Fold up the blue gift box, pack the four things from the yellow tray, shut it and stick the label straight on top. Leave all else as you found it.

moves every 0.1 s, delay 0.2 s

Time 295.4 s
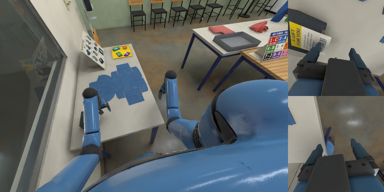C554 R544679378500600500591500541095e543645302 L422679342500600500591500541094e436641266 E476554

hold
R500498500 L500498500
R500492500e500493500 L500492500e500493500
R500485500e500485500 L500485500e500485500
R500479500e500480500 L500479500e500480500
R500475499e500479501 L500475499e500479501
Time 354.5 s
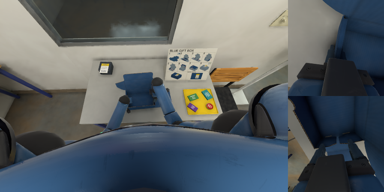C566 R521709342500600501491499600076e546649267 L460726341493592539599504510015e444650245 E494566

R508477498498508504500 L498513499
R509486498498513506480
R512492500498515508500 L498513499503500503500
R513493502497516508473
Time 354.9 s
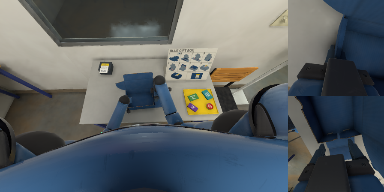C566 R524700340496600499500501600076e548649264 L460725341493592538599503510014e444650244 E494566

R514494502497516508500
R514494503498516508489
R515495503497516508500
R516496504497516508489
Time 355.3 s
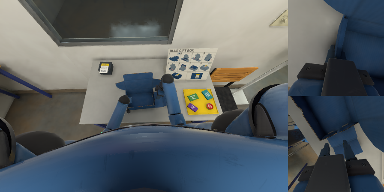C566 R529697340483599499523505597039e550650262 L460726340493592538599503511014e444650244 E494566

R517497505498516507500
R518499505498516507489
R519500506497515508500
R521501507497515508495
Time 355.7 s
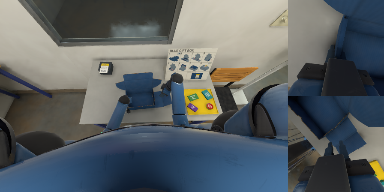C566 R537695341471596501546512588017e551650261 L460726341493592538599503511014e444650244 E494566

R523503508498516507500
R524505508498516507495
R525508509497516508500
R525510509497516508500
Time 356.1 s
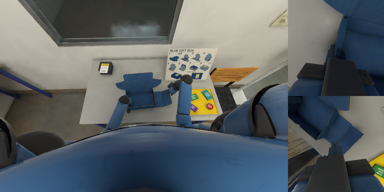C566 R546696343461592506563522574000e553650262 L460726340493592538599503511014e444650244 E494566

R525513509498516507500
R524516510498516507500
R522518509498516507500
R519520509498516507500
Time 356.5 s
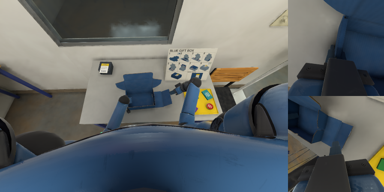C566 R558700346452587514576533556000e556649265 L460726340493592538599503511014e444650244 E494566

R516521508498516507500
R513521507497516507500
R509521507497516508500
R505519506498516508500
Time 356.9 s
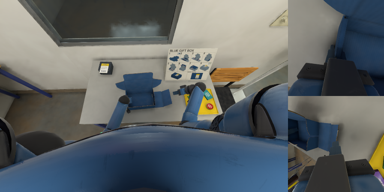C566 R566709349447581524583544535000e559649267 L460726340493592538599503510014e444650244 E494566

R501515505498516507500
R497514503498515507500
R489518501499509505500
R482521500499503503515
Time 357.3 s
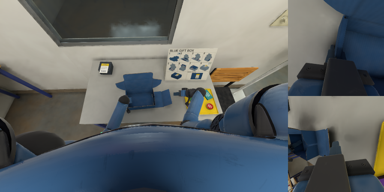C566 R567716351444575535582555513000e559649267 L460726340494592538599503510014e444650244 E494566

R478513499499501505500
R478503499499500508535
R481498499499500510500
R483496499499500511540
